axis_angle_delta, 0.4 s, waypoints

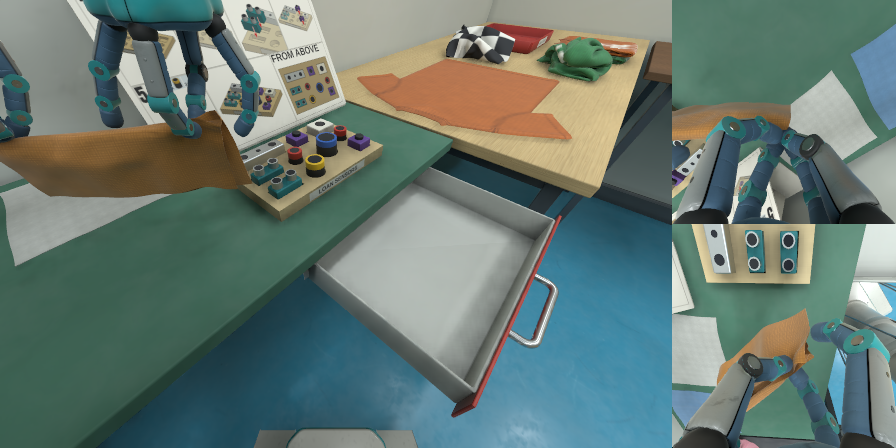R 397 132 930, 0 7 -100, -100 -5 0, 0, tips 0 1 119, 40 0 123, 0 14 120, -75 0 122. L 375 299 932, 1 3 -100, -77 64 2, 0, tips 0 2 124, 11 0 115, 0 -5 123, -7 0 123. Base. Head 0 46. Camera 156 0 1039, 70 0 -72, 0 -100 0

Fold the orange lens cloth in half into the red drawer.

right position: 0.1 0.0 0.0; thumb: 0.0 1.6 -1.3; index: 0.1 0.0 0.0; middle: 0.0 -2.5 -1.7; ring: 0.0 0.0 0.0
left position: 0.1 0.0 -0.1; thumb: 0.0 -2.7 -2.1; index: -1.1 0.0 -0.7; middle: 0.0 3.3 -3.0; ring: 3.2 0.0 -2.8
base: 0.5 0.4 -4.7
head: -0.1 0.0
